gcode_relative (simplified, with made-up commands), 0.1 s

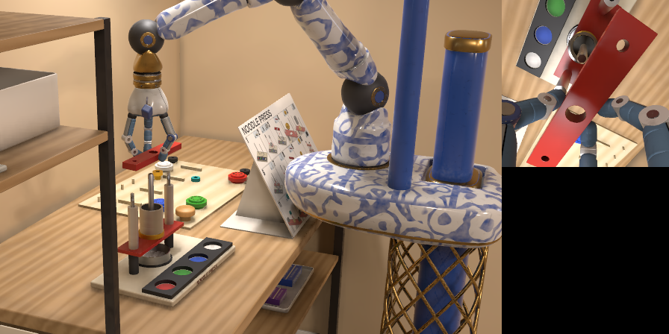R 458 338 245, 0 0 -100, 100 -6 0, 31, tips 0 -31 147, 14 13 144, -15 13 144. Base. Camera -262 1713 725, 32 -90 -31, -94 -34 3

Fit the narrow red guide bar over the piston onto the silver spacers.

G91 G1 X-4.9 Y12.5 Z-2.3 A0.0 B0.0 C0.0 S16.2
